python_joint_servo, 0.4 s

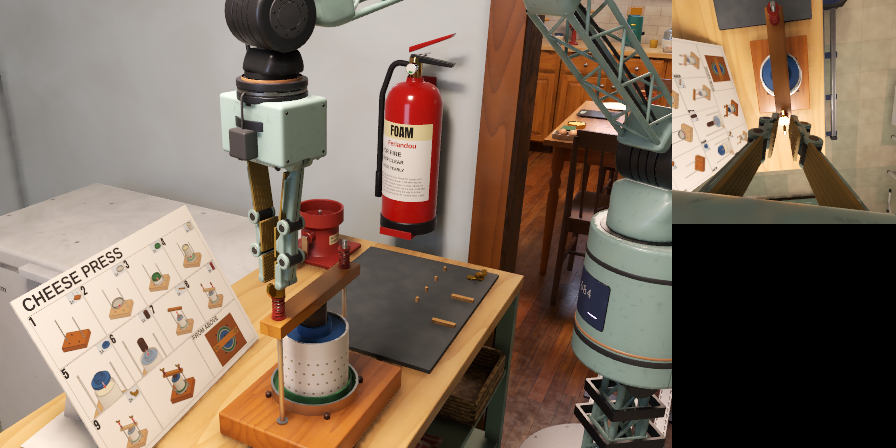R joints -27 47 57 0 75 -11, 895 448 1179, 0 0 -100, -63 78 0, 20. Torso joints 155. Base. Camera 938 1283 1582, -14 -92 -38, -99 15 1
arm.servo_j([-0.478, 0.824, 1.002, -0.002, 1.315, -0.197])
arm.gripper.move(0.020)
torso.move(0.155)
base.move(0.000, 0.000, 0.000)

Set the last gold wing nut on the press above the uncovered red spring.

arm.servo_j([-0.478, 0.814, 0.948, -0.002, 1.379, -0.271])
